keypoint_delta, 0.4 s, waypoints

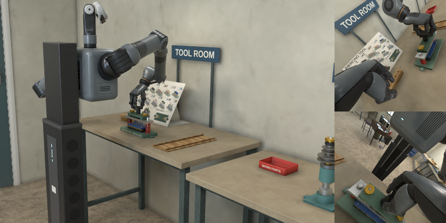R -163 436 2226, 0 100 1, -74 1 -67, 23, tips 17 26 124, 25 66 125, 6 65 125, -13 40 66. L -372 377 2446, 0 100 0, -98 0 -21, 18, tips 17 -29 124, 25 -64 125, 6 -64 125, -13 -40 67. Base. Camera 1393, 0 20 98, 100 -1 0

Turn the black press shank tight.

R499500500496500497505500504t500499500i499492500m500493500r500500499 L500500499505500502496500500t500501500i500500500m500500500r500500500 B500500500
